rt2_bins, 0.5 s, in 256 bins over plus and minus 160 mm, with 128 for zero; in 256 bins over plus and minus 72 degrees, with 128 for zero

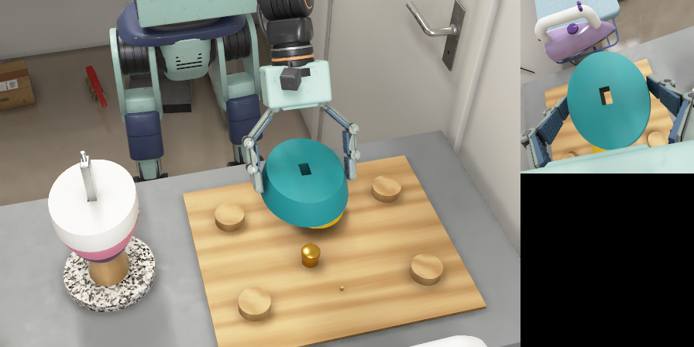R 694 80 245, 57 -2 -82, -5 -100 -1, 131. Base. Camera 1441 -178 1065, -68 17 -71, 24 97 0

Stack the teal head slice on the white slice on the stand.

0 107 46 175 128 129 126 30 128 128 128
